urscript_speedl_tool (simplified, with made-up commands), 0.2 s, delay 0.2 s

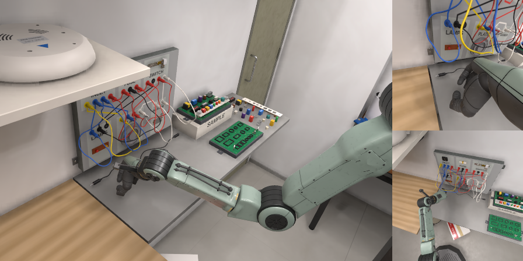R -161 749 732, -41 91 -7, -16 0 99, 10, tips 23 36 129, 24 77 130, 8 53 89, -14 48 80. Base. Camera 790, 7 55 83, 99 -13 0

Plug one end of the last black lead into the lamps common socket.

speedl(in_tool([0.077, 0.099, 0.048, 0.00, 0.00, 0.00]), a=5)
rq_move(233)
set_thumb([0.000, 0.000, 0.000])
set_index([0.000, 0.000, 0.000])
set_middle([0.000, 0.000, 0.000])
set_ring([0.000, 0.000, 0.000])
set_base([0.000, 0.000, 0.00])
